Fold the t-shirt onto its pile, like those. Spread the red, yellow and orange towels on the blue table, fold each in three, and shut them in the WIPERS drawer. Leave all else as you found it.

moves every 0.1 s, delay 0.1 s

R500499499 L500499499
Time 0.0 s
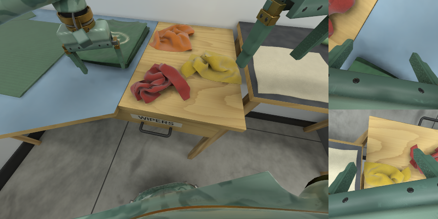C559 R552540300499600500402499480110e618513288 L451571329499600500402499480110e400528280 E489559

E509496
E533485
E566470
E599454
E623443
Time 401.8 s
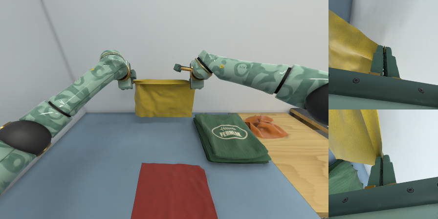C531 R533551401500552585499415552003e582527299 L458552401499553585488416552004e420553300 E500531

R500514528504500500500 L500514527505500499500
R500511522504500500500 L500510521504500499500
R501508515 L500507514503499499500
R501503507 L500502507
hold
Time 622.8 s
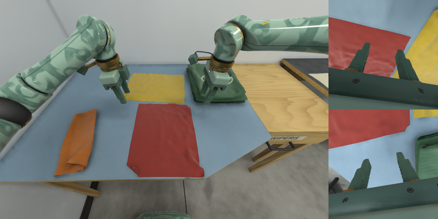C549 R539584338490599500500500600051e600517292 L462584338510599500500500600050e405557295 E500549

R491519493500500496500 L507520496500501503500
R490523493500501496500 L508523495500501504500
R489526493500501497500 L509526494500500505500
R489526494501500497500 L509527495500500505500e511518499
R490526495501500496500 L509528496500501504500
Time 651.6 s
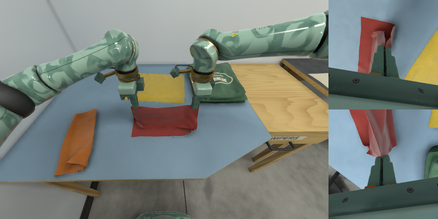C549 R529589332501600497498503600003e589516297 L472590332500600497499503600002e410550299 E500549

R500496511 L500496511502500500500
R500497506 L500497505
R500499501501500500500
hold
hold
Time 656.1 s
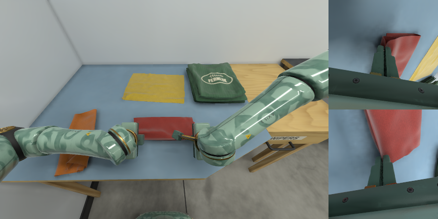C549 R530614310499585552499448585003e586525300 L472615310499585553499447585002e401576285 E500549

hold
R500497496499500499519 L501495497498500500520
R501493494498500499500 L501491495496500500500
R501488494493500499500 L500487494492500500500
R500483496488501499500 L500483496488500500500
R500478502486501500500 L501478502486500500500
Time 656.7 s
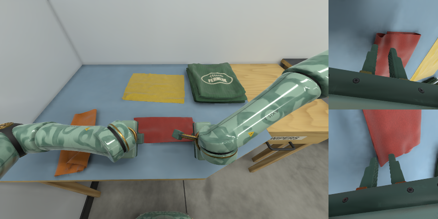C549 R530612308500588548498452588022e588523299 L472611309499588548499452588022e402573287 E500549

R500475507485500500500 L500475508484500500500
R500475510485500501500 L500474511485500499500
R500476512486500501500 L499475512487500498500
R501478514488500502500 L496478513489500498500e498486504
R503480516490500503500 L493480515490500497500
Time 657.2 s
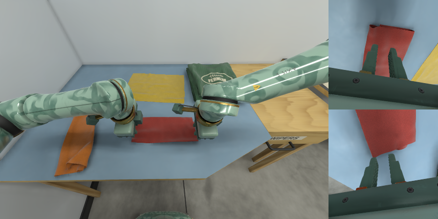C549 R530599312500597524499476597022e596515293 L472599313500597523498477597022e402559293 E500549

R506481518491500503500 L491481516491501497500
R508482519491500503500 L488481517492501497500
R508485519492500503500 L487485517492500497500
R508487518493499503500 L487487517493500497500
R507491515495499502500 L489491514495500498500
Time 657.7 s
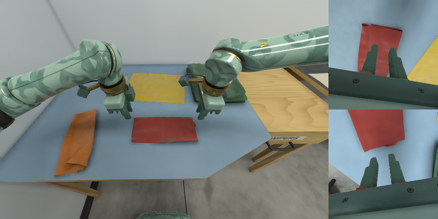C549 R533589322494600506499494600022e600514290 L467589321506600506498494600022e399553293 E500549

R505494510497500501500 L492494509497500499500
R502497505 L496496504498500499500
R501498501 L499498501
R500499499500500500500
hold
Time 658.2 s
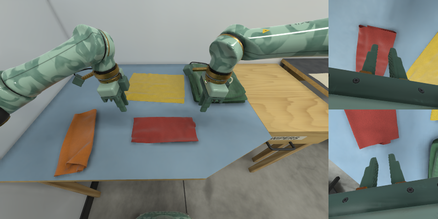C549 R535586327492600501499499600022e601514290 L463586326509600499499501600022e398552292 E500549

R500500500
hold
R499502499 L501503499
R497507497500500499500 L503507497501500501500
R495514496500500498500 L506513495501500503500
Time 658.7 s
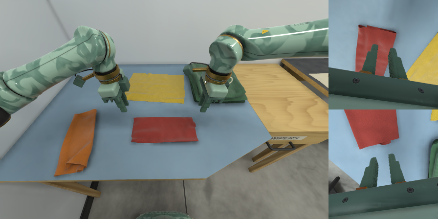C549 R535587327492600500499499600022e601514290 L463587326509600500498500600022e398552292 E500549

R493519495500500497500 L508519494500500503500
R492524494500500496500 L510525494500500504500e510516502
R491528493500500496500 L511528493500500504500e512519502
R490529493500500497500 L511529492500500504500e512519501
R490530492500500497500 L512530492500500503500
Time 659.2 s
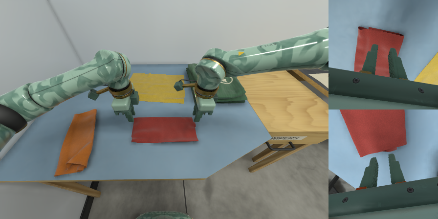C549 R531600324498600500499500600022e595518295 L468599323502600500498500600022e403559293 E500549

R491529493 L510529493
R494527495 L507527495
R496522497 L504523497
R498517498 L502518498
R500510499 L500511499
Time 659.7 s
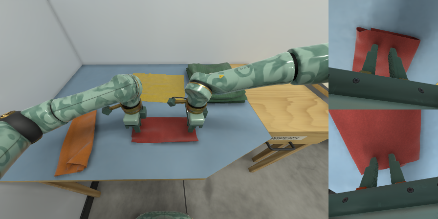C549 R527614321500600500499500600022e589526300 L472614320500600500499500600022e407569292 E500549

R500504499
hold
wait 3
L500500500
R501500499 L500501500
R500501499
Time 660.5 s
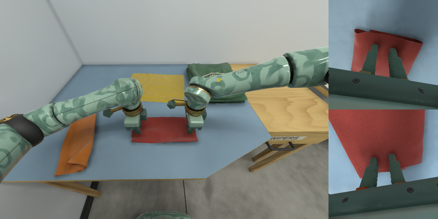C549 R527616321500600500499500600022e588528300 L472616320500600500499500600022e407571291 E500549

R500501500 L500501499
R500501500 L500501499
L500501499
R500501499 L500501500
hold
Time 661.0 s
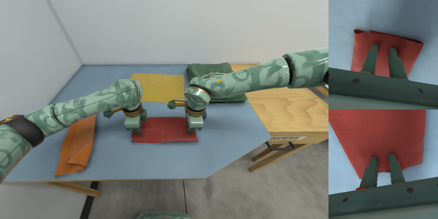C549 R527617321500600500499500600022e588529300 L472617320500600500499500600022e407571291 E500549

hold
R500499500
hold
L500500499
R500500499 L500501499
R500501499
L500501499
R500501500
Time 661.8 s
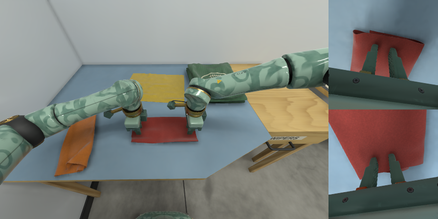C549 R527617321500600500499500600022e588529300 L472617320500600500498500600022e407572291 E500549

L500502499
R500501497 L500501497
R500501493 L500501493
R500501488 L500501488
R501501482 L501501483
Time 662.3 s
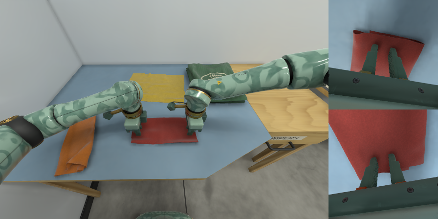C549 R527617319500600500499500600022e589529300 L472618319500600500498500600022e407572291 E500549

R501501479 L501501479
R500501478 L501501478
R500501478 L500501479
R501501479 L500501479
R501501479 L501501478
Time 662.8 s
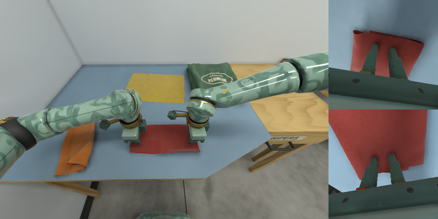C549 R527617309500600500499500600022e591528299 L473618308500600501499499600022e404571289 E500549

R500501478 L501501478
R500501478 L500501478
R500501478 L500501478
R501501480 L501501481
R501501484 L501501485
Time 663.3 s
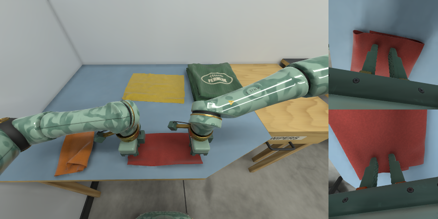C549 R528617298500600500499500600022e592528299 L473618297500600501498499600022e402571288 E500549

R500501490 L500501490
R500501495 L500501495500500500500
hold
hold
R500492499500499500490 L500492500499500500490
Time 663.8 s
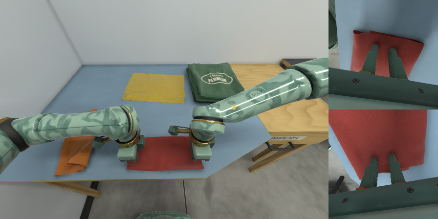C549 R528617295500600500499500600022e592529299 L473618294500600501498499600022e402571288 E500549

R500483500500499500490 L500483501499500500490
R499478502500500501494 L500477502500500500488
R499478505500500501488 L499477505
R498484512 L496483513
R497490520 L493489522e497494501
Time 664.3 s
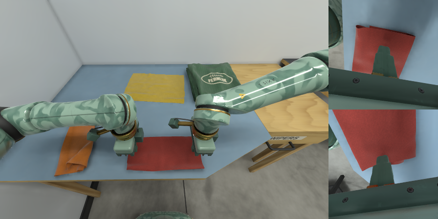C549 R527608296499600500498500600000e594524297 L472608296500600500499500600000e402564291 E500549

R496493529 L490493531e496498499
R496494536 L488494539e497499499
R495495541 L486495545e499499499
R495496544 L484497548e502500501
R495497547 L483498551e505501503
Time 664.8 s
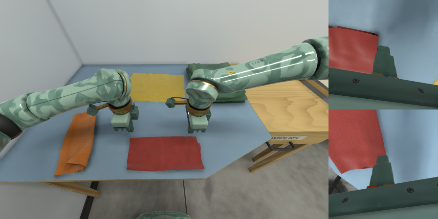C549 R525605315499600500498500600000e591522298 L466605315500600499498500600000e400562291 E500549

R496498547 L484498551e510502505
R496498545 L485499548
R496499542501500499500 L486500546
R495501542 L486502547501499501500
R495503544 L487503549
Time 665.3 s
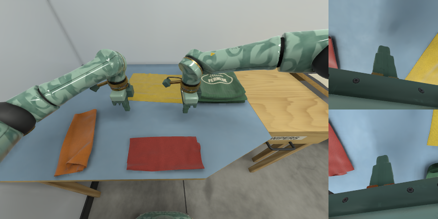C549 R522604339500600499498501600000e581524302 L458604342500600499498501600000e405562294 E500549

R496505545 L488505549501500500500
R496506544 L488507547
R496508539 L489510542
R497510533 L491512535501500501500
R498514524 L493514524
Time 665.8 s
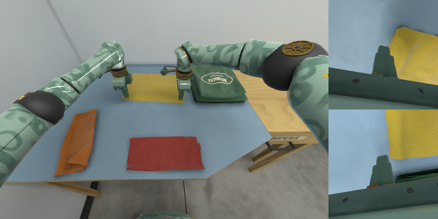C549 R520607361500600499498501600000e564533305 L452608367501600498498502600000e422560301 E500549

R499517515 L495517515
R499519507 L497519508
R500518503 L499518504
R501511502 L500512501
R500504500
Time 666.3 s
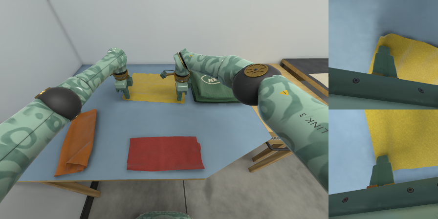C549 R520617367500600499498501600000e552544305 L450617373500600499498501600000e434558303 E500549

hold
L500500500
hold
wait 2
R500500500
R500501500 L500501500
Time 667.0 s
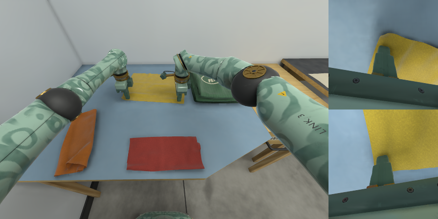C549 R519617368500600500498500600000e552545305 L449617373500600500498500600000e434559303 E500549

hold
R500501499
R500502500
R500502500 L500501499
hold
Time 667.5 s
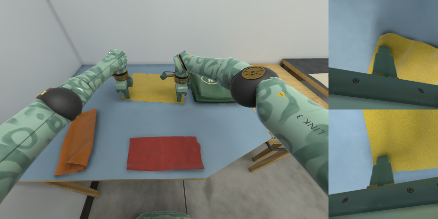C549 R520618368500600500498500600000e551545305 L449617374500600500498500600000e434559303 E500549

R500501499
hold
hold
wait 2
R500501497 L500502497
R500502493 L500501492
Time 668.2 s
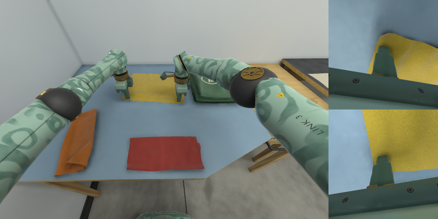C549 R519618368500600500498500600000e551546305 L449617373500600500498500600000e434559303 E500549

R501502487 L500501486
R501501482 L500501480
R500501478 L500501476
R500501477 L499501475
R501501477 L499501475
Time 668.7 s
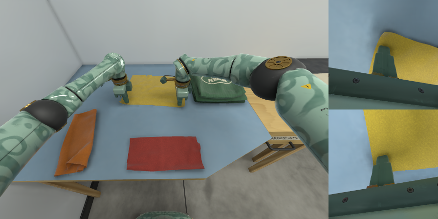C549 R520618360500600500498500600000e562540306 L450617364500600500498500600000e422565299 E500549

R501501477 L500502474
R501501477 L500502474
R500501478 L500501474
R500501478 L500502475
R501501477 L500502475
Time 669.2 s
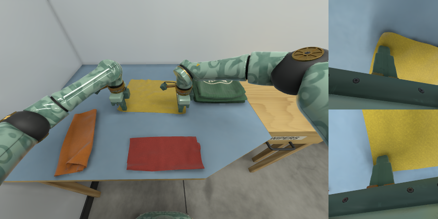C549 R520618348500600500498500600000e571536305 L450618351500600500498500600000e409570293 E500549

R501501477 L500502474500500500500
R501501478 L500501474
R500502478 L500502475
R500501477 L500502475
R501501477 L500502474
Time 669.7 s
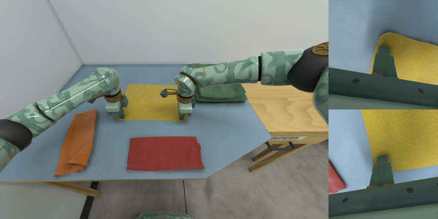C549 R520618337500600500498500600000e577533304 L450618338500600501498499600000e400571287 E500549

R501502478 L500501474
R501501478 L500502474
R501501477 L500502475
R501502479 L500502477
R500501484 L500501482
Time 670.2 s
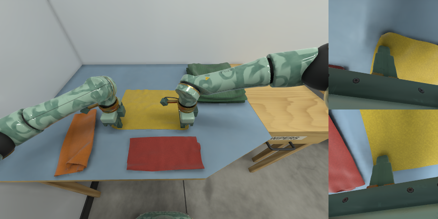C549 R521618325500600500498500600000e582531303 L450618325500600501498499600000e393570282 E500549

R500501490 L500501488
hold
hold
hold
R500491499500500500540 L500491500499500500540
